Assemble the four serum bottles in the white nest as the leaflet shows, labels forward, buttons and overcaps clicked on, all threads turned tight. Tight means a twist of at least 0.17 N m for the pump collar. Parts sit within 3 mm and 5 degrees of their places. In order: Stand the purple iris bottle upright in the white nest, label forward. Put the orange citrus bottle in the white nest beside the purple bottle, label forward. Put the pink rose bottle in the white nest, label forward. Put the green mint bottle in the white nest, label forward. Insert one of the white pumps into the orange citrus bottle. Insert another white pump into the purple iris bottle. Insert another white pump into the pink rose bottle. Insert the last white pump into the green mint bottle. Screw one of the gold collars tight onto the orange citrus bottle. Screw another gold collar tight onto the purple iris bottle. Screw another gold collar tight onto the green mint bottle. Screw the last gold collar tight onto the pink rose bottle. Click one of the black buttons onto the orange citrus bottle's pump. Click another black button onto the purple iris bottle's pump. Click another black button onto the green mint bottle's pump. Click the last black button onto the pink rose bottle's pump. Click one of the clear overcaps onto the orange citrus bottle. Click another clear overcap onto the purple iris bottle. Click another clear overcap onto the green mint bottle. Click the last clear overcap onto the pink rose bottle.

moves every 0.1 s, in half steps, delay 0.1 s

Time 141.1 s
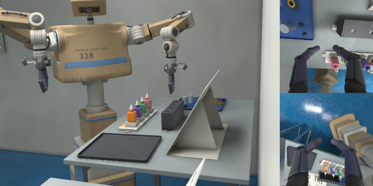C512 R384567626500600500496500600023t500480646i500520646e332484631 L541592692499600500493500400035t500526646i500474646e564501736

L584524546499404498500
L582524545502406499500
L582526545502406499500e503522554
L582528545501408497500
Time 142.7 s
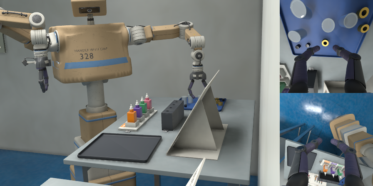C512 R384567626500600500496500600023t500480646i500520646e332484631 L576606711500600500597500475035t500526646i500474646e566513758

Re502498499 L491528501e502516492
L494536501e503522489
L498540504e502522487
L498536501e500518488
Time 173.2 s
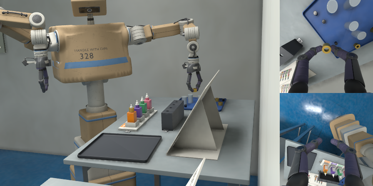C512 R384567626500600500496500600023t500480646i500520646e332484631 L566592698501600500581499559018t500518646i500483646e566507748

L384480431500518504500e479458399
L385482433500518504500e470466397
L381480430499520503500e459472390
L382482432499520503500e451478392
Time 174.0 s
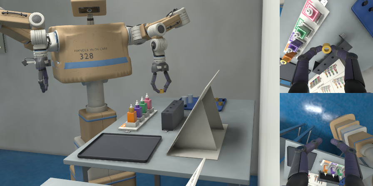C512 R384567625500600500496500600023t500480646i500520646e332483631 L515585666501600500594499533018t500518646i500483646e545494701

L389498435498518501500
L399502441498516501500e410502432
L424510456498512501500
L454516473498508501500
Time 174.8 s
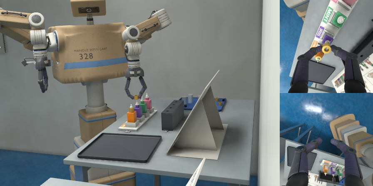C512 R384567625500600500496500600023t500480646i500520646e332483632 L489588650500600500598500518018t500518646i500483646e524496684

hold
hold
hold
L505498504
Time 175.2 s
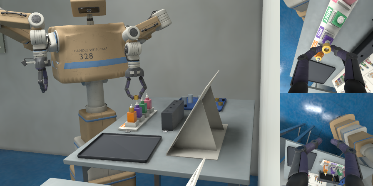C512 R383567625500600500496500600023t500480646i500520646e332484632 L488587650500600500598500518018t500518646i500483646e524496684

hold
L503498505
hold
hold
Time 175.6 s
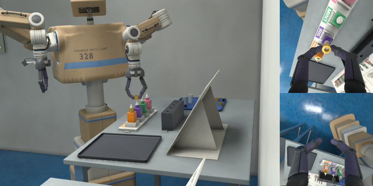C512 R383567625500600500496500600023t500480646i500520646e332484632 L489588650500600500598500518018t500518646i500483646e525496684

L503508505
L503520505
L503526505
L502524503500494500500
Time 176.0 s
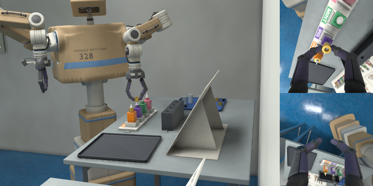C512 R383567625500600500496500600023t500480646i500520646e332484632 L489591650500600500598500518018t500518646i500483646e525498684

L501516502500462500500
L499508503500428500500
L501504502498406501500e499506498
L502504503498400501500
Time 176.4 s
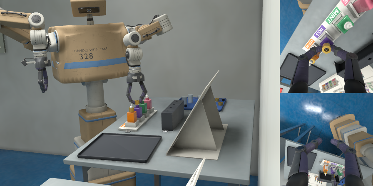C512 R383567625500600500496500600023t500480646i500520646e332484632 L489594650500600500586500551018t500518646i500483646e526502683

L502504503500396500500e499504498
L502504503500398500500e496502498
L501504502500410500500
L499502503500426500500
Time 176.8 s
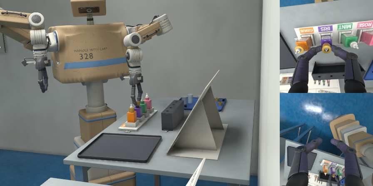C512 R384567625500600500496500600023t500480646i500520646e332484632 L490595650500600500531500595018t500518646i500483646e525502683

L499500503500456500500
L502500503498484501500
hold
hold
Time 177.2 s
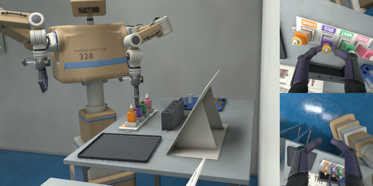C512 R383567625500600500496500600023t500480646i500520646e332484632 L490596650500600500504500600018t500518646i500483646e526505683

L499502503
L499506503500506500500
L502504503500534500500e492492498
L502500503500568500500
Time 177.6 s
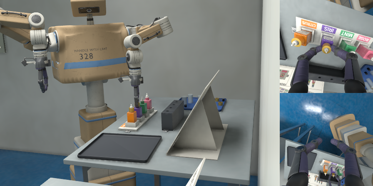C512 R383567625500600500496500600023t500480646i500520646e332484632 L490597650500600500513500599018t500518646i500483646e526504682

L500500504500594500500
L500500504500608500500
L500500504500612500500e487482498
L500502504500612500500
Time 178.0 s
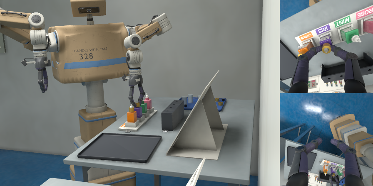C512 R384567625500600500496500600023t500480646i500520646e332483631 L489597650500600500576500565018t500518646i500483646e524501682

L502500503500614500500
L500500504500612500500e484476500
L500500504500614500500
L502500503500612500500
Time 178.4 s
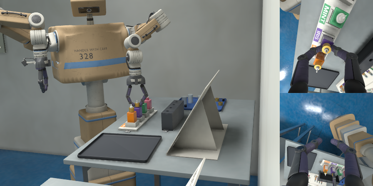C512 R383567625500600500496500600023t500480646i500520646e332484631 L489597650500600500599500488018t500518646i500483646e521496683

L502500503500612500500
L502500503500616500500
L503500505500614500500
L503500505500612500500e495498499
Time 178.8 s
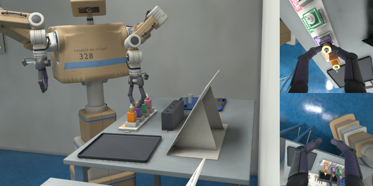C512 R383567625500600500496500600023t500480646i500520646e332483631 L490597650500600500560500420018t500518646i500483646e519492683

L502502503500612500500e501506497
L502502503500614500500
L502500503500614500500e499504498
L502500503500614500500e503510498
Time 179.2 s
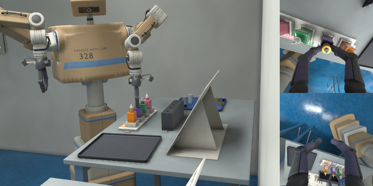C512 R383567625500600500496500600023t500480646i500520646e332483631 L490597650500600500482500402018t500518646i500483646e519492683

L502502503500612500500
L502500503500610500500e499504498
L502500503500610500500
L501502502500614500500e501508497
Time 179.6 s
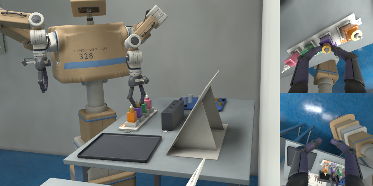C512 R383567625500600500496500600023t500480646i500520646e332483631 L490597650500600500422500437018t500518646i500483646e519492683

L501500502500612500500
L501500502500612500500e501506497
L501500502500614500500
L501502502500610500500
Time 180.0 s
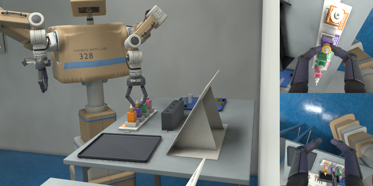C512 R384567625500600500496500600023t500480646i500520646e332483631 L490597650500600500403500525018t500518646i500483646e518492683

L500500504498600501500
L500500504498584501500
L502500503500554500500
hold
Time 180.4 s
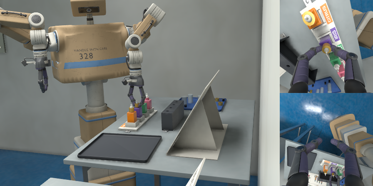C512 R383567625500600500496500600023t500480646i500520646e332483631 L490598650500600500431500573018t500518646i500483646e516490683

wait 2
Lt500492497i500510496
Lt500499500i500501500
Lt500502500i500498500
Lt500504500i500496500
L501500502t500506500i500494500
Lt500506500i500493500
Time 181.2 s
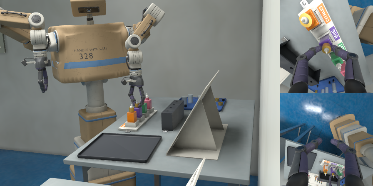C512 R383567625500600500496500600023t500480646i500520646e332483631 L490598650500600500434500575023t500521646i500481646e516489683

L499498503t500504500i500495500
Lt500501500
hold
hold
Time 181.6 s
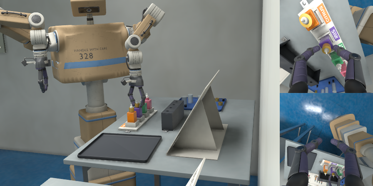C512 R383567625500600500496500600023t500480646i500520646e332483631 L490598650500600500434500575035t500526646i500474646e516490683

L502498503500482500500
L502496503500452500500
L502496503500424500500
L500498504500408500500
